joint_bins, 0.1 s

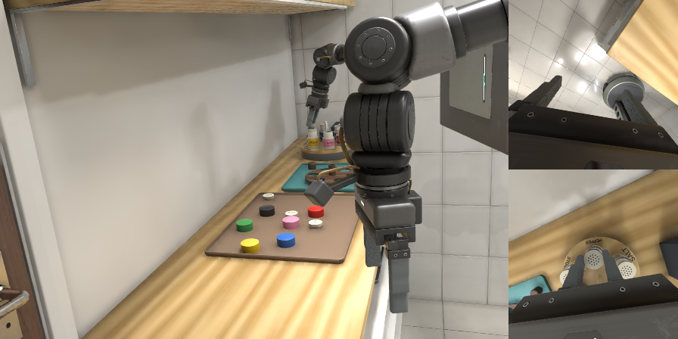R joints 97 76 -108 29 -67 15 78, 395 -876 133, 30 -17 -94, -50 -86 0, 34. L joints 130 59 -142 93 -73 19 117, 480 540 181, 0 0 -100, 0 -100 0, 110. Torso joints 768. Base. Camera 629 1113 504, 1 -96 -27, -99 2 -10

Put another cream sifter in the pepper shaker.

126 129 129 129 129 128 129 56 128 128 128 128 128 128 128 255 128 128 128 128
